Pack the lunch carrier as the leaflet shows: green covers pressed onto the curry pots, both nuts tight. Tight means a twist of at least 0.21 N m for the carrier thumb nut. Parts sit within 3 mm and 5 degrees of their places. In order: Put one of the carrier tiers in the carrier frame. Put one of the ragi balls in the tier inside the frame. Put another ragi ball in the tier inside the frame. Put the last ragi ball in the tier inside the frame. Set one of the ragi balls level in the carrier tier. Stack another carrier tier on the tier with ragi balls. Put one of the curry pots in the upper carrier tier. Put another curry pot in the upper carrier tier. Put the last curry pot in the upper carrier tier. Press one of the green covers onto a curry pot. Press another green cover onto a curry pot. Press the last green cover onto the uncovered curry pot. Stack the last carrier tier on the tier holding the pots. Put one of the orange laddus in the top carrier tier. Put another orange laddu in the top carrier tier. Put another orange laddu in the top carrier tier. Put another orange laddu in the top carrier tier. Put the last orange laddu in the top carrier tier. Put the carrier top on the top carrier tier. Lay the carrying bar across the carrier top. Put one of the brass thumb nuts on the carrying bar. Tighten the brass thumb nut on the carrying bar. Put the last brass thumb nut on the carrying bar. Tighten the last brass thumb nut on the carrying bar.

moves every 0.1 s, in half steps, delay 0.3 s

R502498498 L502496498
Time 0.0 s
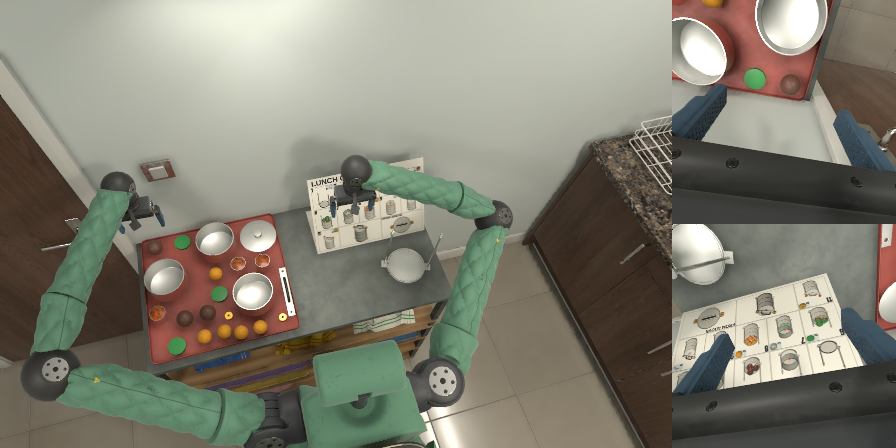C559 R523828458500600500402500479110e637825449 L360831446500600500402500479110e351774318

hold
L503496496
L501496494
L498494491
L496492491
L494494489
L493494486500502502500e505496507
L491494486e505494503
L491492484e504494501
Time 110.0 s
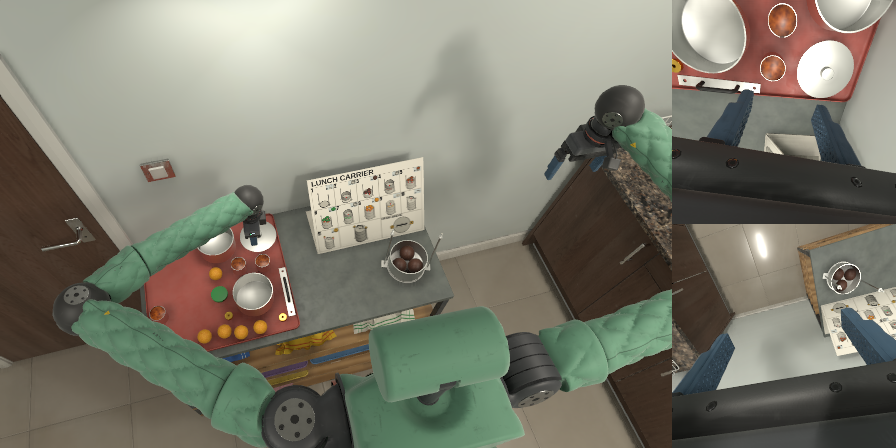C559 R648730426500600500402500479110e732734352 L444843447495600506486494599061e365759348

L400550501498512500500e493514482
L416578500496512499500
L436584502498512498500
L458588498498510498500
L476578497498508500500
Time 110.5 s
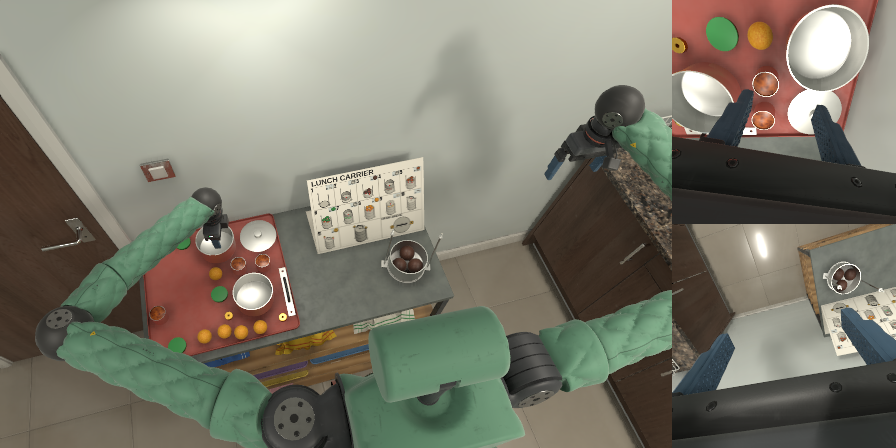C559 R648730426500600500402500479110e732734352 L413852447498600502498498600061e360761336

L491558496498506500500e513522527
L499538496500504500500
L500516498
hold
hold
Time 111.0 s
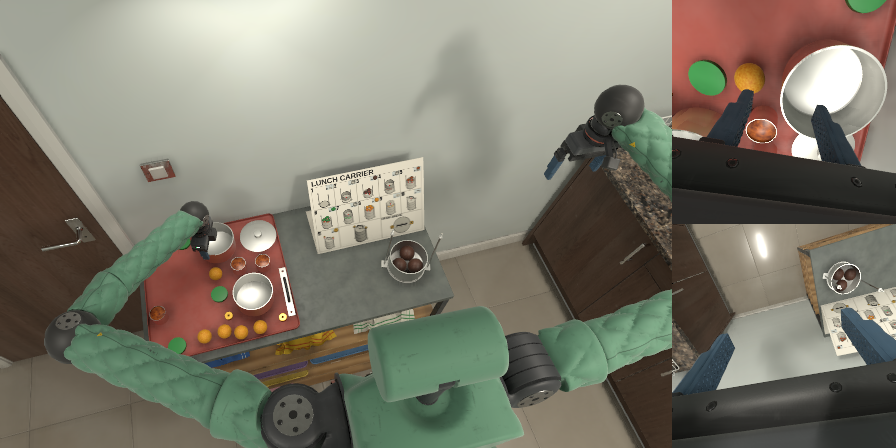C559 R648730426500600500402500479110e732734352 L402871448500600500506500600061e360769338

hold
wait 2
L500498498
L500500498
L500498498500502500500
hold
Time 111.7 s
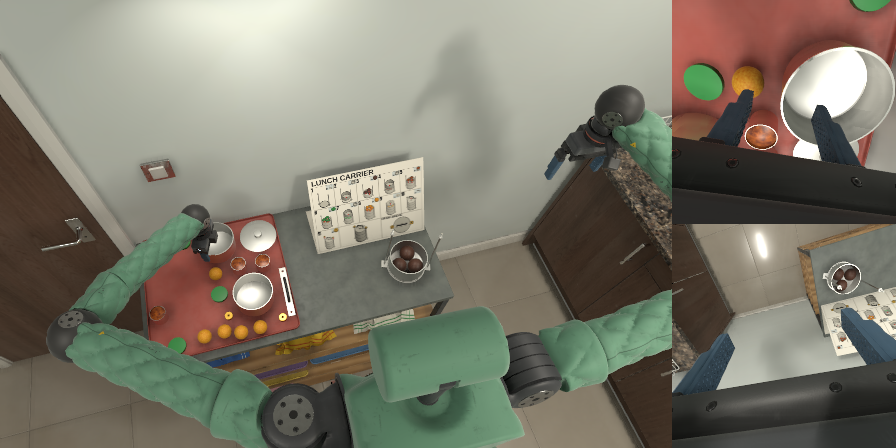C559 R648730426500600500402500479110e732734352 L402875448500600500507500600061e361769338

hold
hold
L498522498500500500460
L500546498500500500460
L501558496500500500460
L500554498500500500472
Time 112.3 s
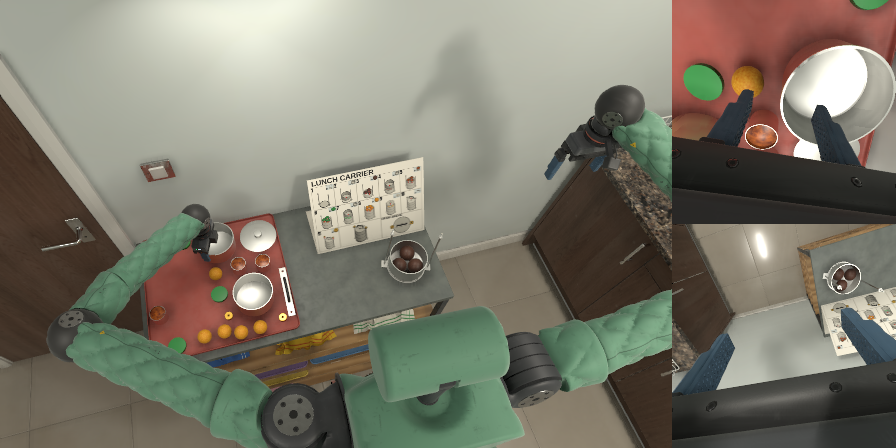C559 R648730426500600500402500479110e732734352 L403875448500600500508500600061e361769338

L498542498
L498528498e511512518
L499510496
hold
L500498498
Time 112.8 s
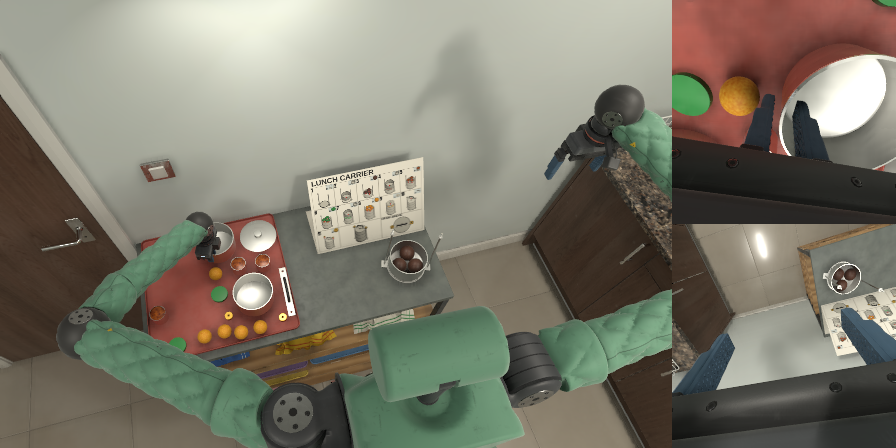C559 R648730426500600500402500479110e732734352 L403887448500600499508501600020e363775341

hold
hold
hold
L498498498502500500480
hold
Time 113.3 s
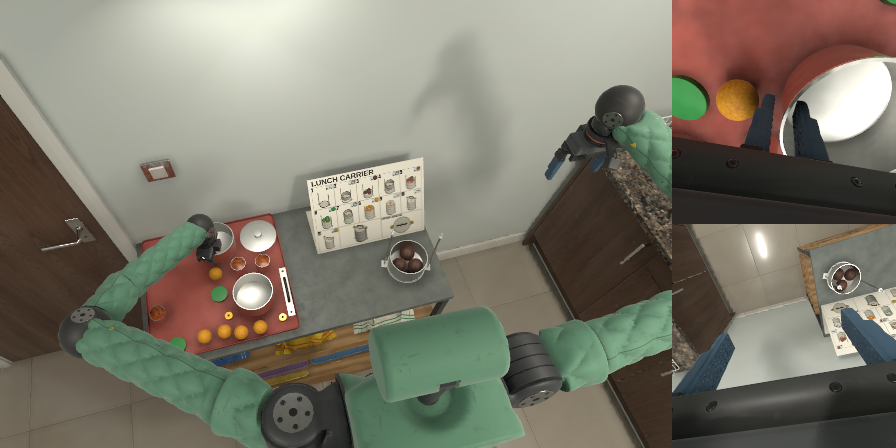C559 R648730426500600500402500479110e732734352 L403889448500600499508501600020e363775342

hold
hold
L498490498
L498476498
L500454498
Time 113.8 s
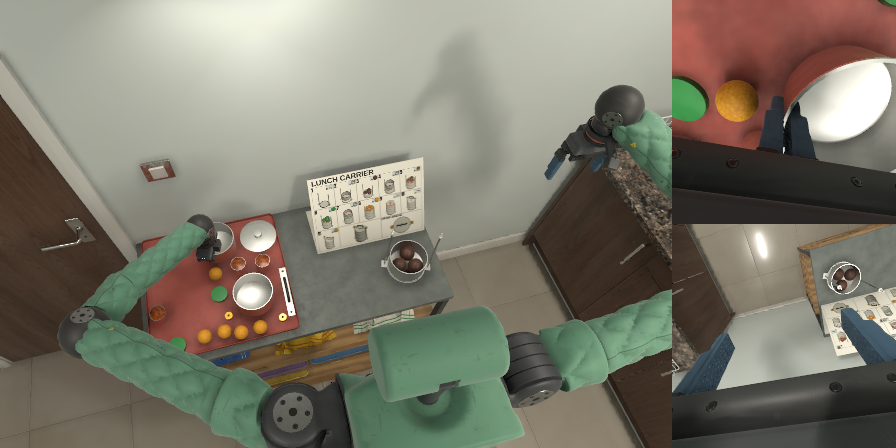C559 R648730426500600500402500479110e732734352 L403889448500600500508500600004e363775342

L502434498
L511416496e495470497
L527398495e495464497
L546396493e499464506
L567404491
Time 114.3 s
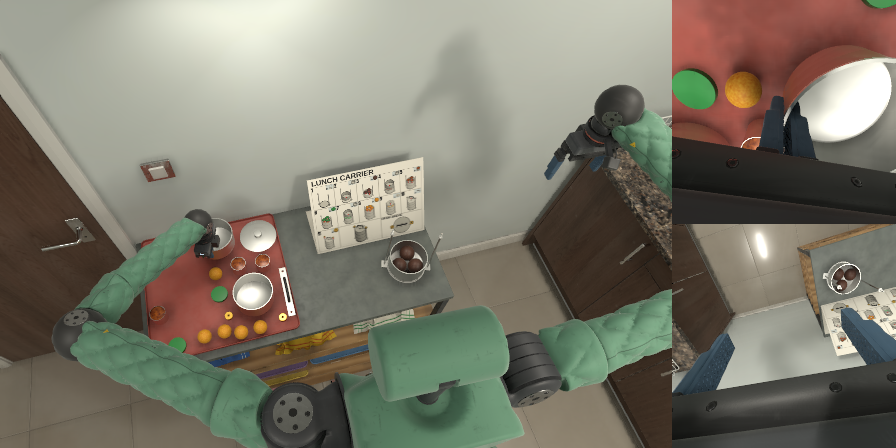C559 R648730426500600500402500479110e732734352 L403880448500600500508500600004e362773340

L585418490
L598438489
L606450488e519486547
L609456487
L611456485
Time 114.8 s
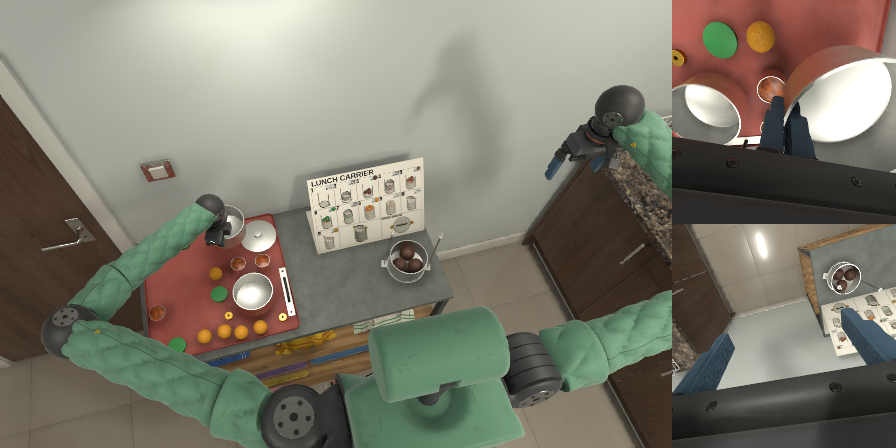C559 R648730426500600500402500479110e732734352 L419857446500600500508500600004e361764339

L611458483
L609458487e534490564
L609458485e539488569
L611458485e541490569
L609462485e542494567
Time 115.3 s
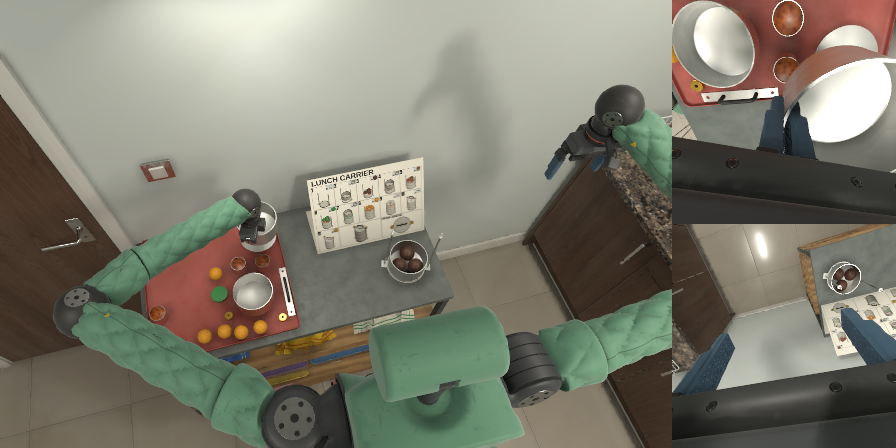C559 R648730426500600500402500479110e732734352 L444847443499600500508500600004e365761349

L609458487e549488573
L611458485e551488573
L609458485e557490574
L611458485e561492575
L611462485e566492576
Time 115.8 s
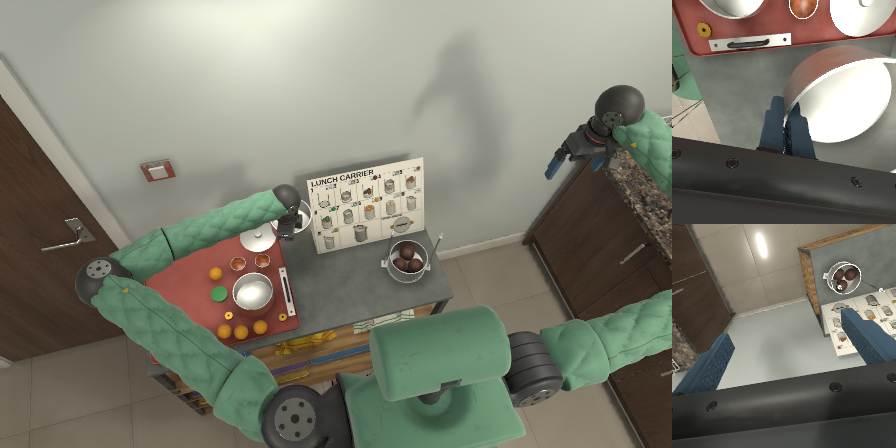C559 R648730426500600500402500479110e732733352 L476836440499600500508500600004e375757365

L609466485e573494576
L611466485e579488577
L611470485e579494573
L613470486e586492572
L613478484e594500572
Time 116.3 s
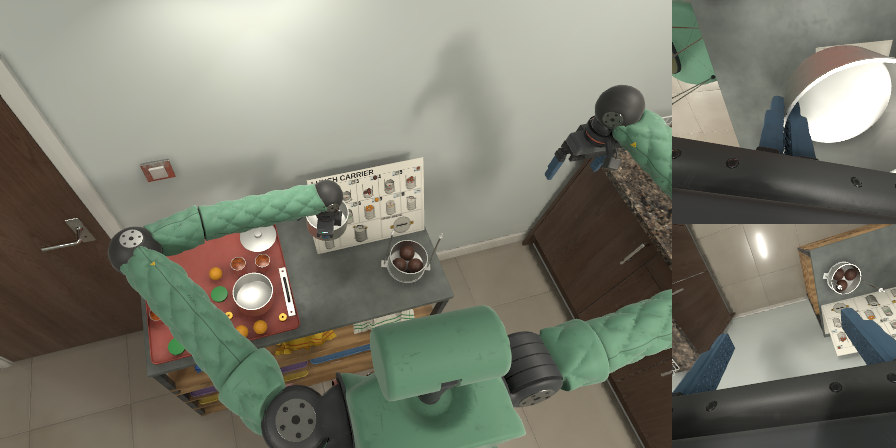C559 R648730426500600500402500479110e732733352 L505827437499600500508500600004e390754383

L615472486e595494568
L613480484500500498500e599498565
L616486482e604502559
R497494495 L613482486e605498556
L613490484e610508552
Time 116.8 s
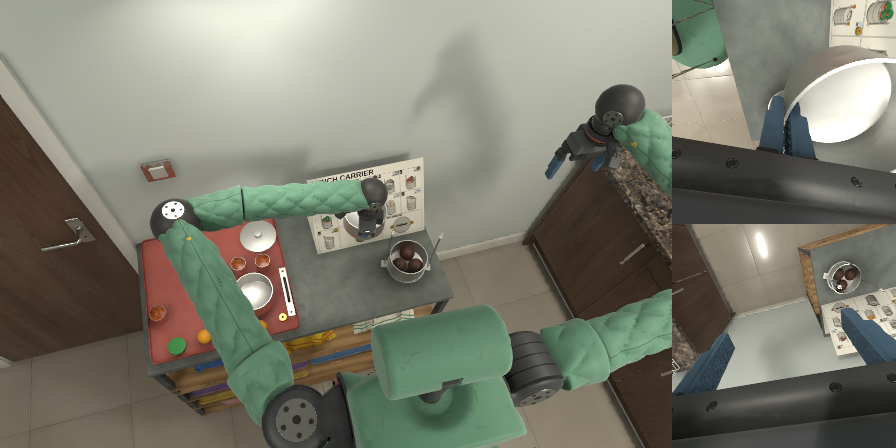C559 R648730426500600500402500479110e732733352 L532821434499600500508500600004e411751400

L615484486e613502547
L605494484e610504540
L584504486
L557500491
L530512494
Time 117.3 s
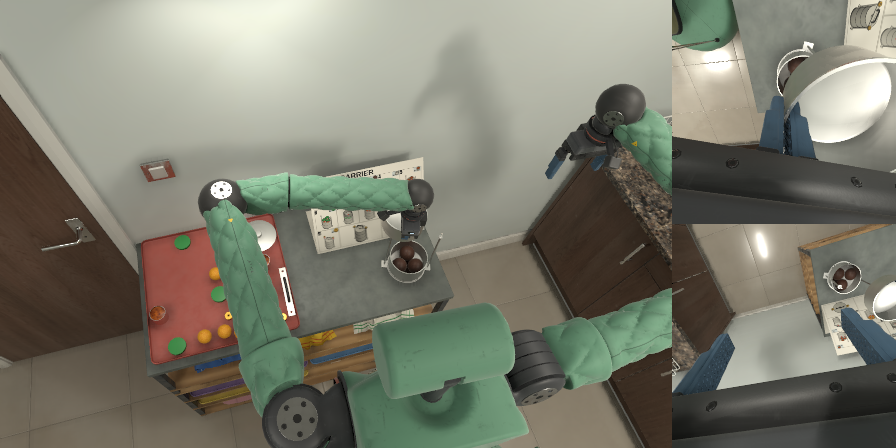C559 R648730426500600500402500479110e732732352 L565819431500600500508500600004e437749414

L509518496
L501516496
L499510496
L501504496
hold
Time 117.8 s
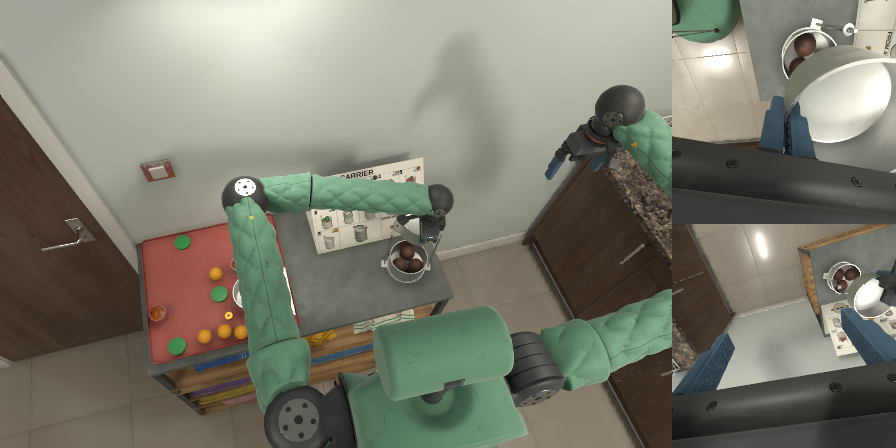C559 R648730426500600500402500479110e732732352 L575822429500600500508500600004e450752418

hold
hold
hold
hold
L495494497
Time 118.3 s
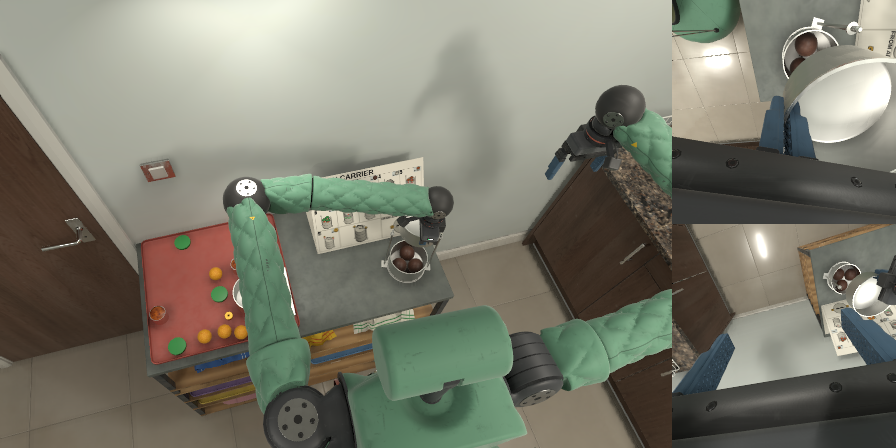C559 R649730426500600500402500479110e732733352 L576824429500600500508500600004e451753418

hold
hold
hold
L499510496
L497526495
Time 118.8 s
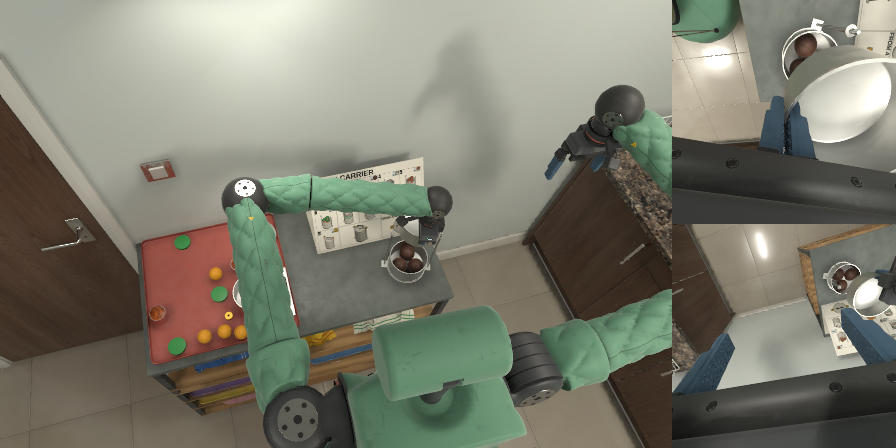C559 R648730426500600500402500479110e732732352 L575823429500600500508500600004e450753418

L497544495
L496558497
L498574498e514544503
L498586498e520550502
L499592496e516552501
L497594495
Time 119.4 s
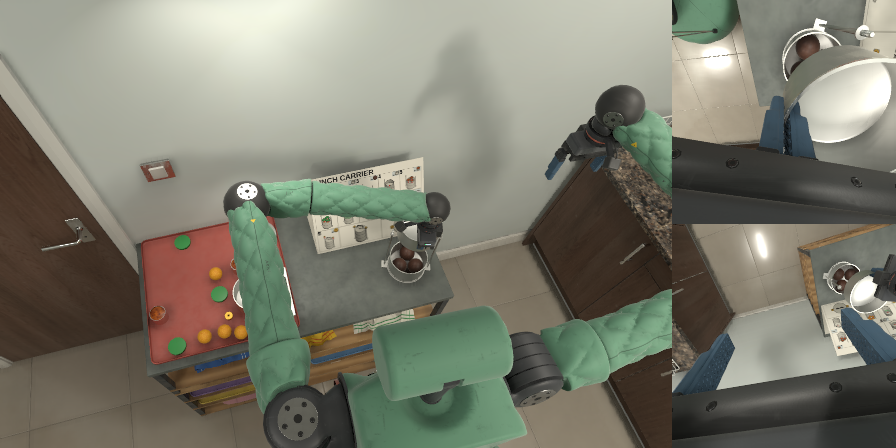C559 R648730426500600500402500479110e732732352 L575832429500600500508500600004e450759418

L498592498
L498588498
L499576496
L498560498
L498540498e516524499
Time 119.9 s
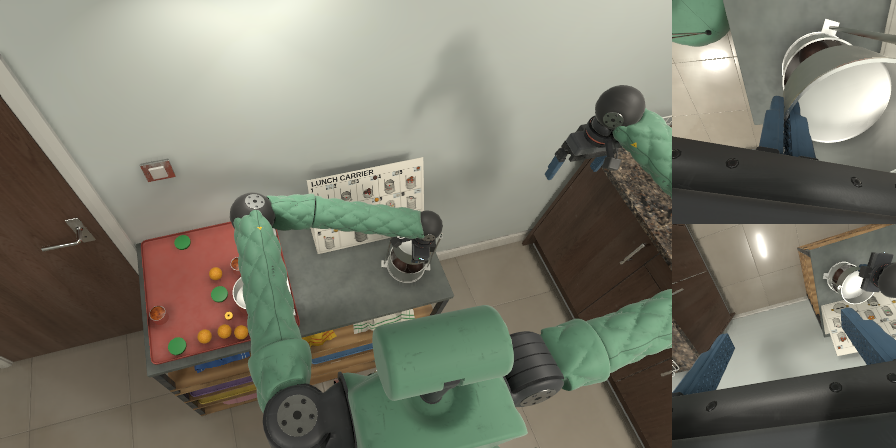C559 R648730426500600500402500479110e732732352 L575857429500600499508501600004e453772418

L499526496
L498514498
L498508498
hold
hold
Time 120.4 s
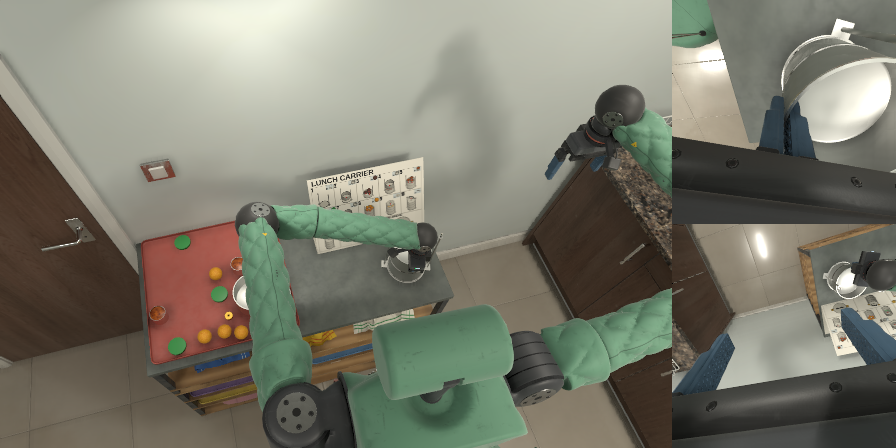C559 R648730426500600500402500479110e732732352 L575871429500600500508500600004e454780417

hold
L498500498500500500524
L498498498
hold
hold
hold
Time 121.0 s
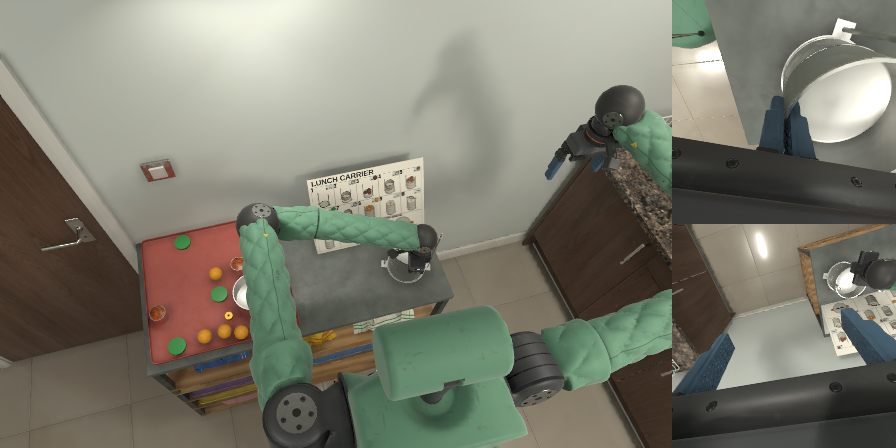C559 R648730426500600500402500479110e732732352 L575873429500600500508500600007e455781417

hold
L496496497
hold
L498496498
hold
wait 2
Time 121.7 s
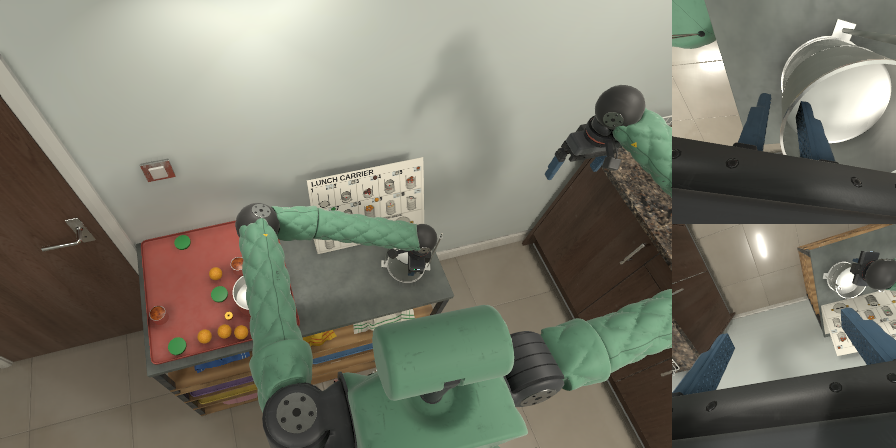C559 R648730426500600500402500479110e732732352 L575873429500600500508500600028e455781417

L500498498
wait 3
L498488498
L498476498
L498456498
L498438498
L496414497e499458506
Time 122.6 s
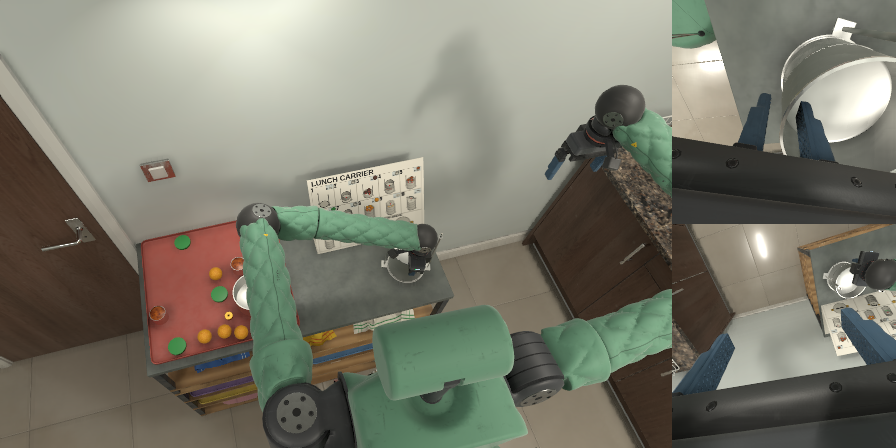C559 R648730426500600500402500479110e732732352 L576873429500600500508500600028e455781417

L493394496e491440506
L482384500e481436502
L465390499500502500500e470444496
L440406504500512502500e451448488
Re499500504 L417426506500524502500e433454480
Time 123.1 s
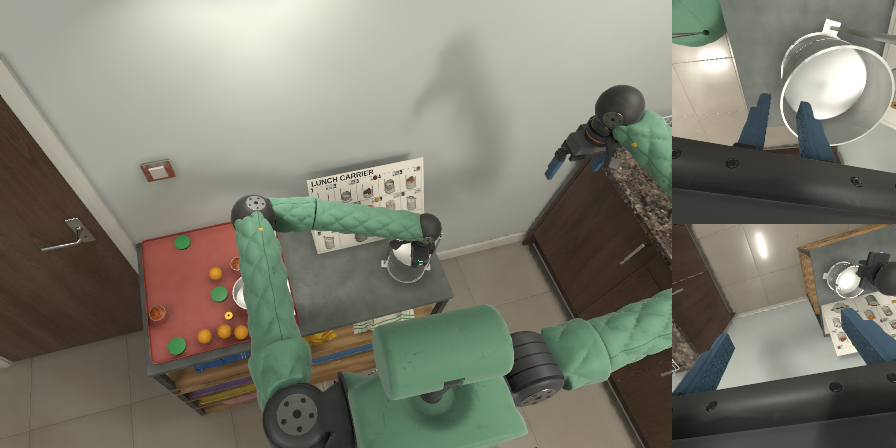C559 R648730426500600500402500479110e732732352 L575855429500600500508500600028e452770418

L396458510500532502500e422466472
L385482512499536504500
L384500512501536504500
L382508511501538504500
L384516512502536502500
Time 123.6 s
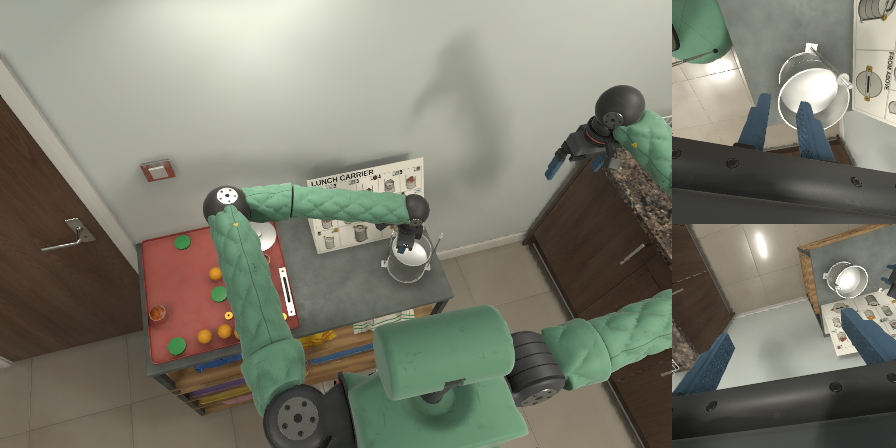C559 R648730426500600500402500479110e732732352 L559834431499600501522500598028e435756413

L384518512502536502500e422500452
L387522512501536504500e426500453
L385524512503536505500e430498450
L385532512504536503500e431510446
L385530512504536503500e434504444
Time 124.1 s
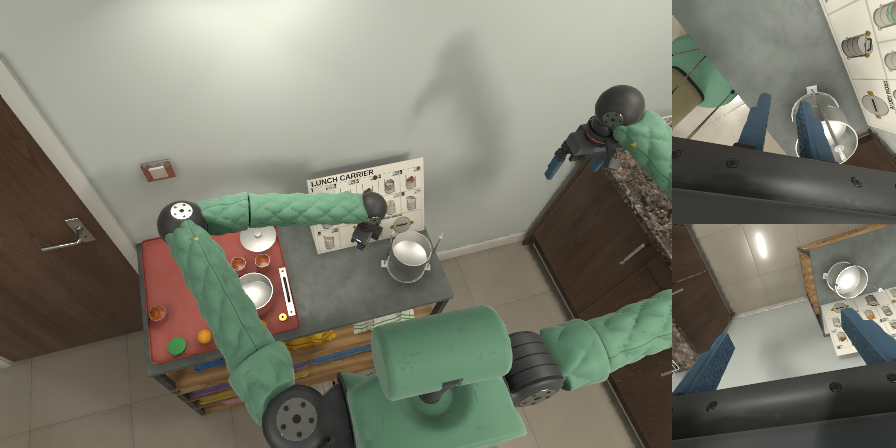C559 R648730426500600500402500479110e732733352 L529837434497600502552500585028e411755401

L389534513502536502500
L392536511502536502500
L390540511504538503500
L392540511504536503500
L392540511504536501500e454512444
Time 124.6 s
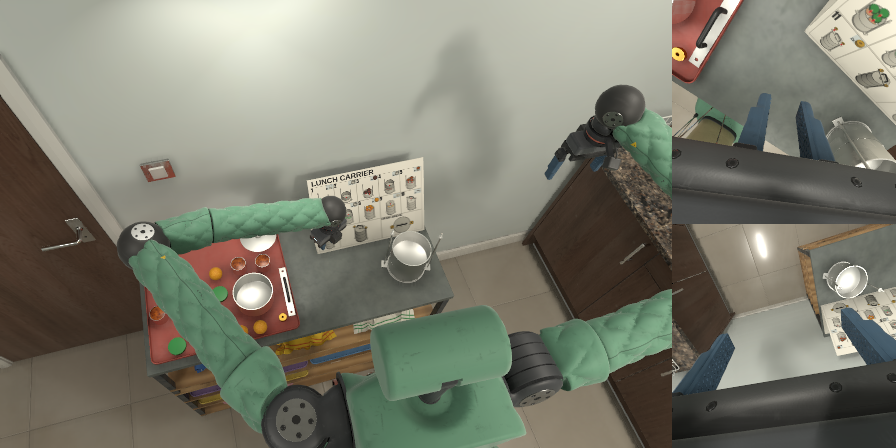C559 R648730426500600500402500479110e732733352 L500845438496600506577500564028e392755385

L392542511504536501500e456508444
L391542513504536501500e461510447
L394544512504536503500e465512450
L398552510504538501500e472520456
L409562508504536501500e478520465
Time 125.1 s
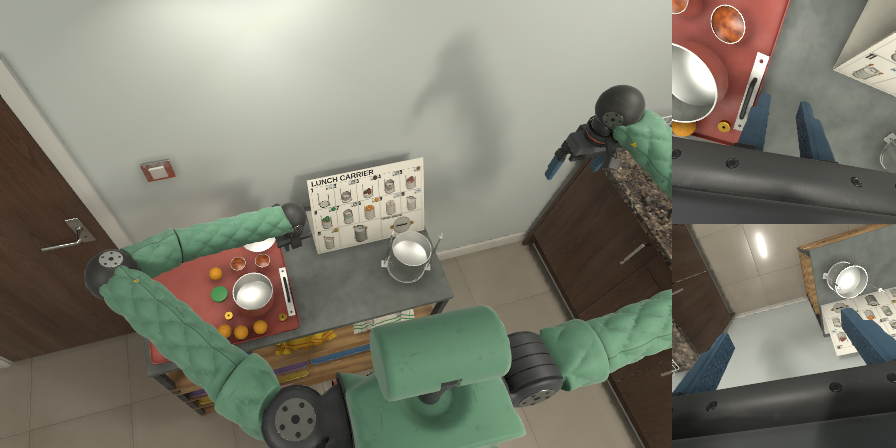C559 R648730426500600500402500479110e732733352 L472856442497600509593500536028e377757368

L432568505504532501500
L460562504504526501500
L484552501504518501500
L494540499502512500500
L498518500
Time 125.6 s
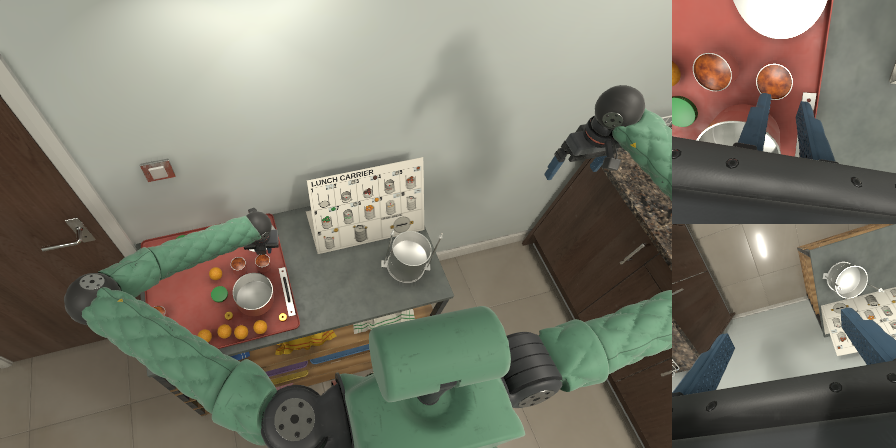C559 R648730426500600500402500479110e732734352 L450869445499599512600500507028e369761356

L498504498500502498500
hold
hold
L501522496500500500538
L501546496
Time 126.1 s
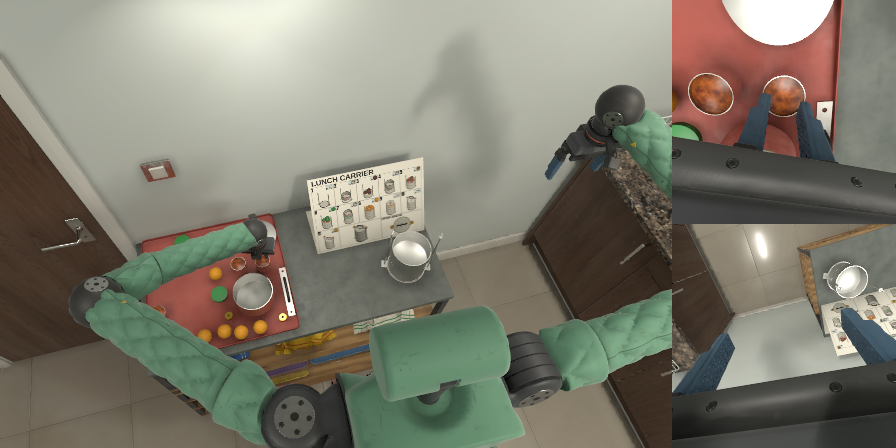C559 R648730426500600500402500479110e732734352 L447880445501599514600500495028e369765356

L501560496
L498554498e518524524
L499542496e515520519
L499526496502500500500
L501510496
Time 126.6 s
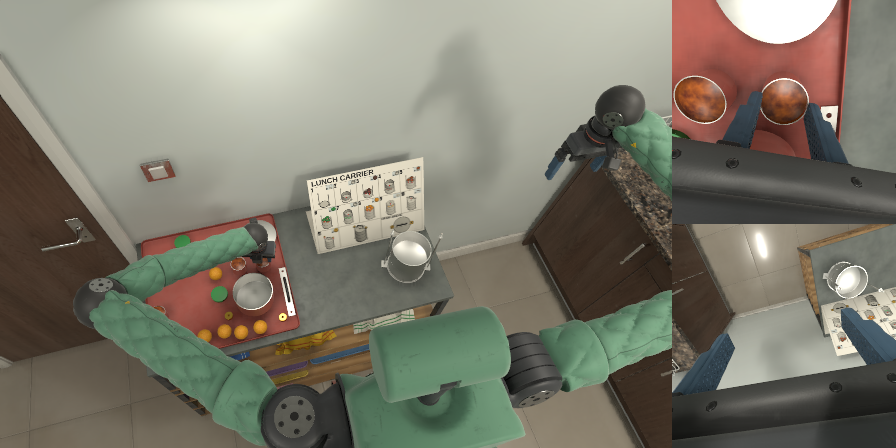C559 R648730426500600500402500479110e732734352 L447887445501599513600500495055e371770358

hold
L498498498
hold
hold
hold
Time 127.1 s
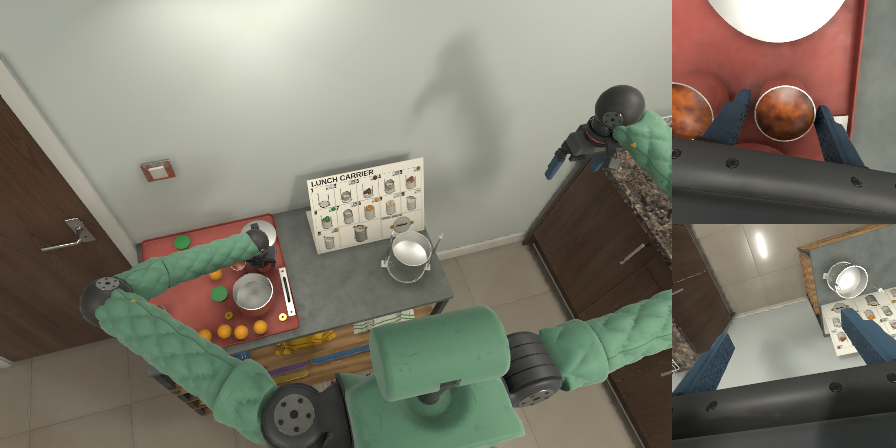C559 R648730426500600500402500479110e732734352 L447894445501599514600500495066e372772359

L498498498500500500484
hold
L498496498
hold
hold
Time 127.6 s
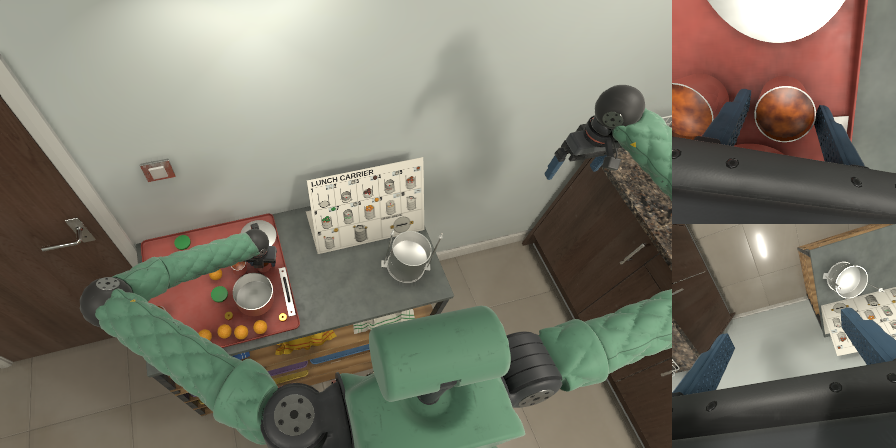C559 R648730426500600500402500479110e732734352 L447894445501599514600500495066e372772359

hold
L498490498
L498476498
L500456498
L502436498
L504414499
L511396498e495454497
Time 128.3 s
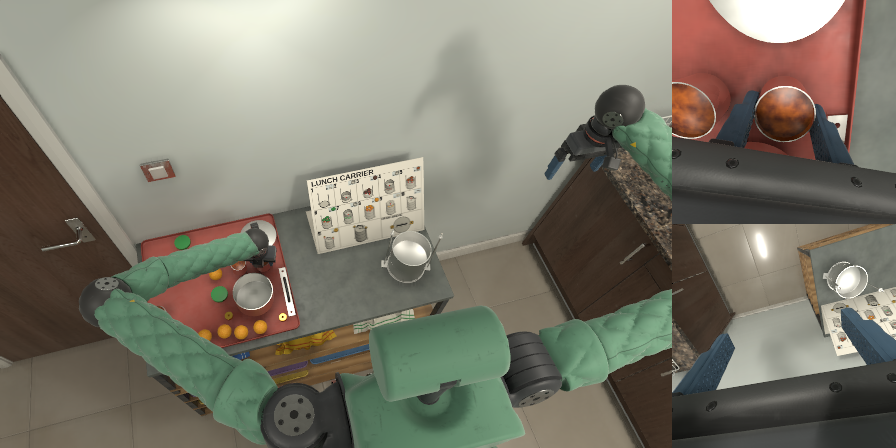C559 R648730426500600500402500479110e732734352 L447892445501599514600500495051e372772359

L523386498e501448506
L535384501500502500500e504450511
L549390501e510458520
L561398502e520460533
L575410503e529462547
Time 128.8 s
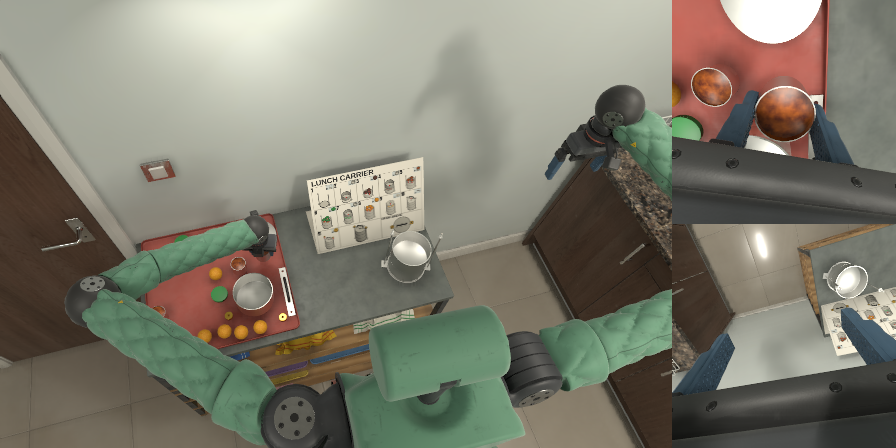C559 R648730426500600500402500479110e732734352 L450871445501599514600500495051e369761356

L587418503
L595434503
L606442503
L607452503500502500500e562480578
L607458503e568478579
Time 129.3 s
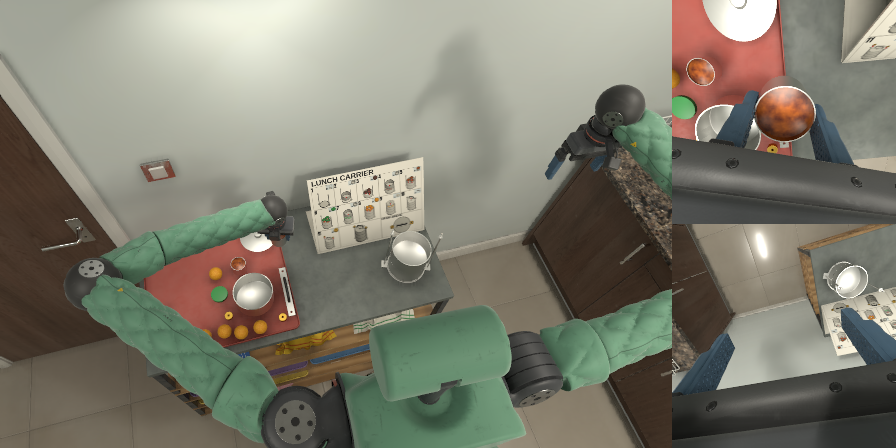C559 R648730426500600500402500479110e732733352 L464848446501599514600500494051e373750363

L611462504e574486580
L611464504e575490576
L611468504e584494578
L613468504e585488574
L614472502e593494574
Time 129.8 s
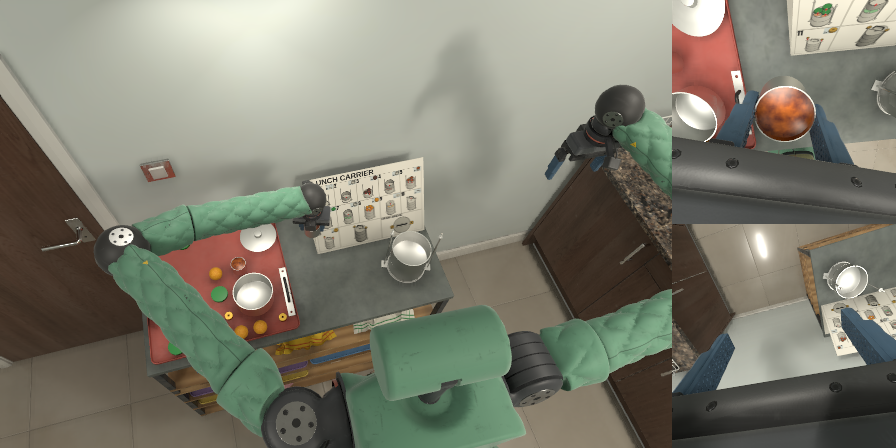C559 R648730426500600500402500479110e732733352 L495834448500599514600501493051e388744381

L616474503500502498500e596498570
L615476505e599498567
L615480505e604500563
L616482503e608506560
L618484503e613508557
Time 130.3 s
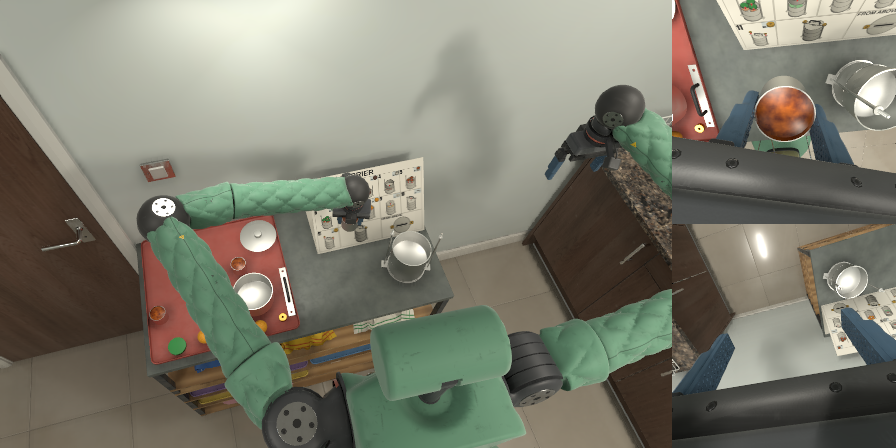C559 R648730426500600500402500479110e732733352 L521828449501599514600500493051e409741398

L613494504e612512551
L614500502500502500500e615516547
L604522502e606526539
L591550502e599544534
L565582501e580560526
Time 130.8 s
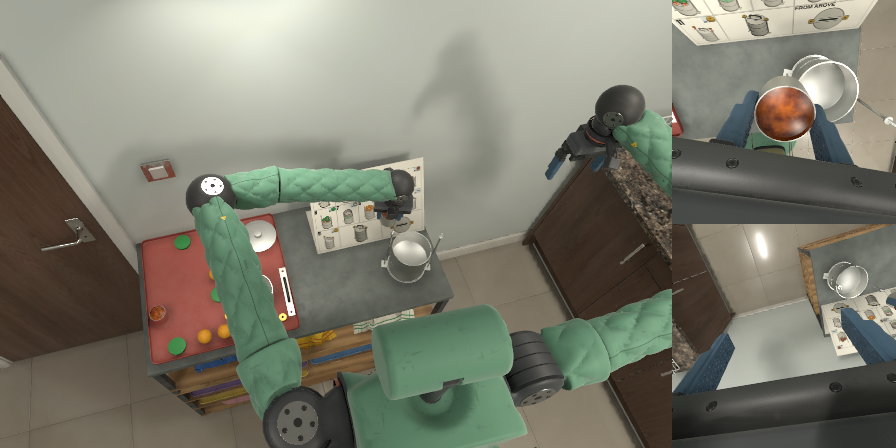C559 R648730426500600500402500479110e732733352 L552824451501599514600500492051e435740412

L541600500e562570518
L518602500e542568513
L505590497
L500564498
L497552495
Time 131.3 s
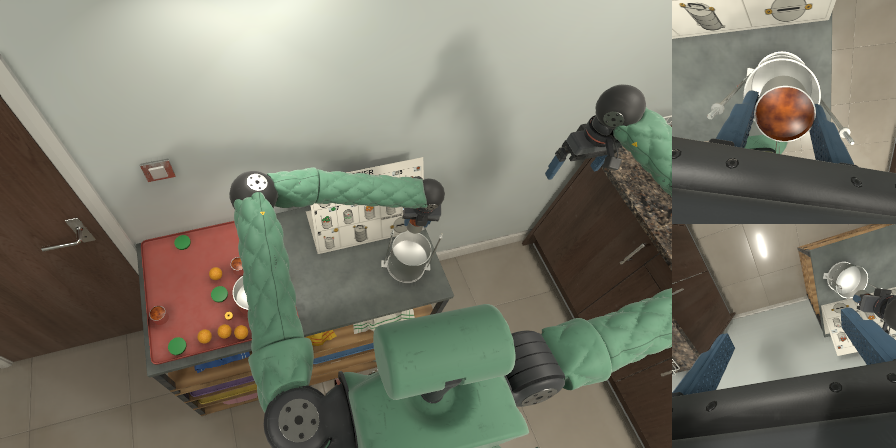C559 R648730426500600500402500479110e732732352 L576840453501599513600501491051e456750420

L498528498
L498510498
hold
hold
hold
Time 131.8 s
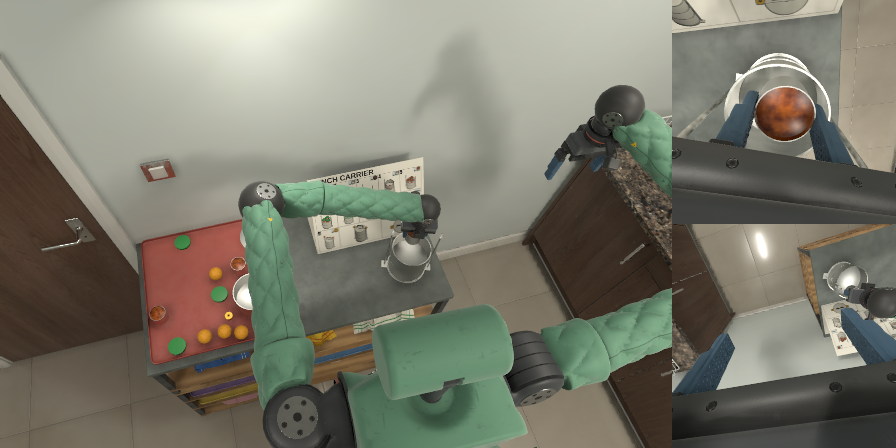C559 R648730426500600500402500479110e732732352 L577857453501599514600500491051e459761420

hold
L498510498
L498526498
L498548498
L498558500e520544500
L498556500e520540500
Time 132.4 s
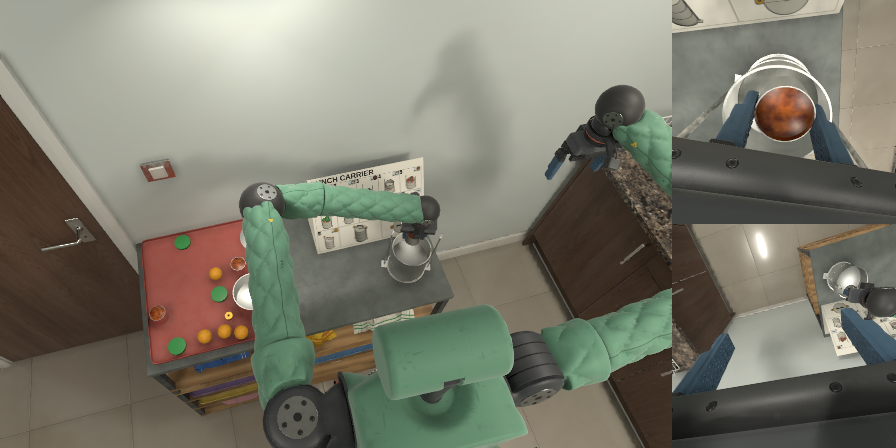C559 R648730426500600500402500479110e732732352 L577860453501599514600500491051e459762420

L500546498e518536500
L500532498e516530499
L498520500e518518502
L498512498e514516501
L498508498e512516500
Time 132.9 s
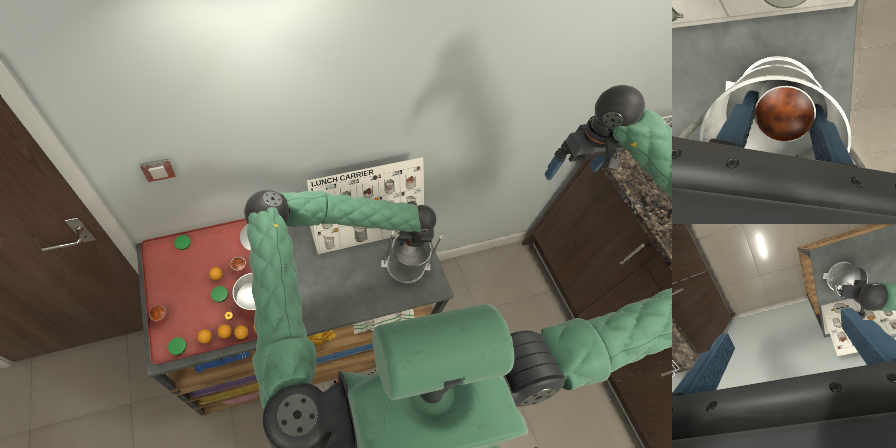C559 R648730426500600500402500479110e732732352 L577872453501599514600500491051e462770420

hold
hold
hold
hold
L498498498500500500505
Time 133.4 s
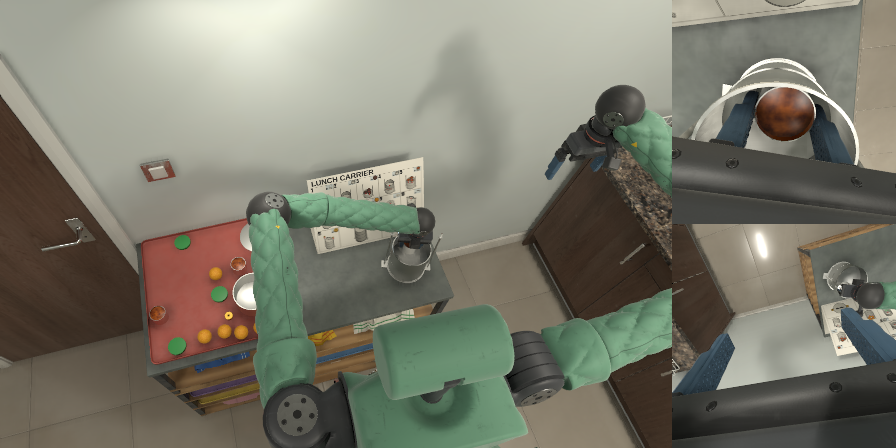C559 R648730426500600500402500479110e732732352 L577876454501599514600500491051e462772420

hold
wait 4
L498486498
L498476498
L498456498
L499440496
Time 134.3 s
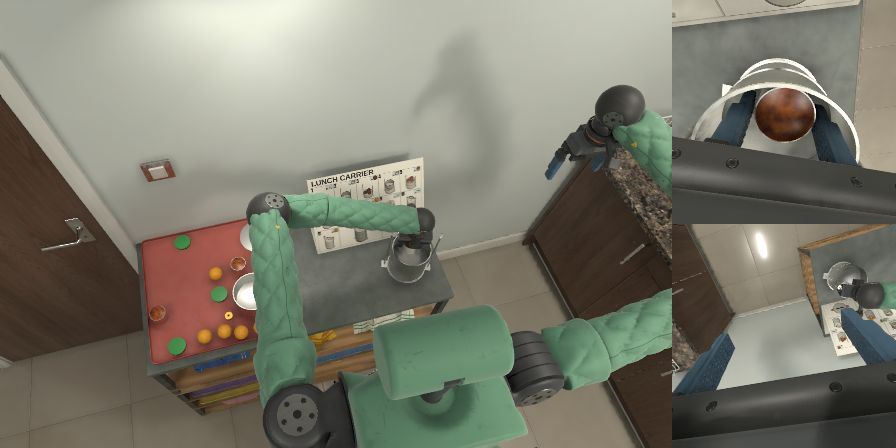C559 R648730426500600500402500479110e732732352 L577876454501599514600500491056e462772420

L498412498
L498390498e497440504
L497380495
L493382496
L476394497
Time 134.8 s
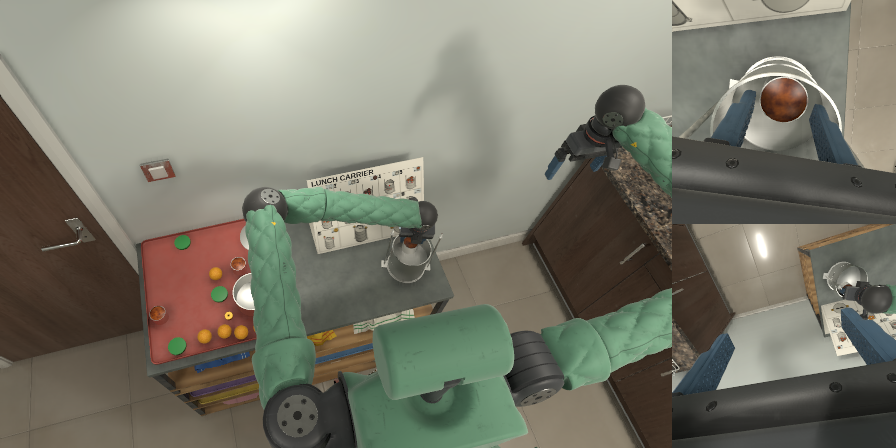C559 R648730426500600500402500479110e732732352 L577864454501599514600500491056e460765420

L458412496500498500500e465456491
L430442492500488500500e450468486
L410468490500478500500e433478479
L390492490498470500500e422498474
L385496491498466500500e416498469
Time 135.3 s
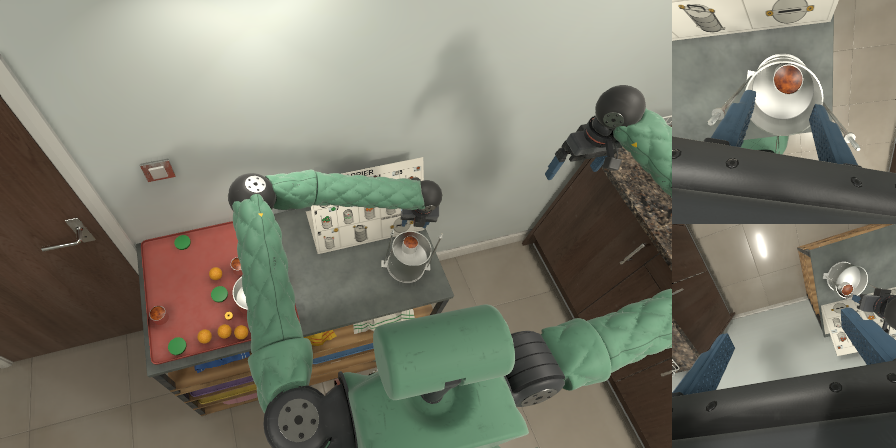C559 R648730426500600500402500479110e732732352 L573837453501599514600500492056e452749419

L382500491500466500500
L380508486500466500500
L384502489500466500500
L382508489498466502500e423506458
L382510489498466502500e423502454
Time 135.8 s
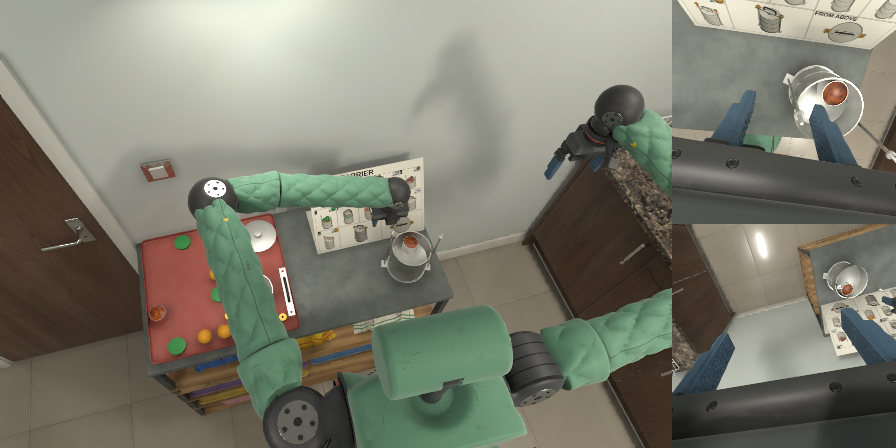C559 R648730426500600500402500479110e732733352 L549834452498599514599500514056e430745410

L382510489500466500500e424504450
L380514488500464500500
L380514488498464500500
L382514489498466500500
L384514489500466502500e440510445
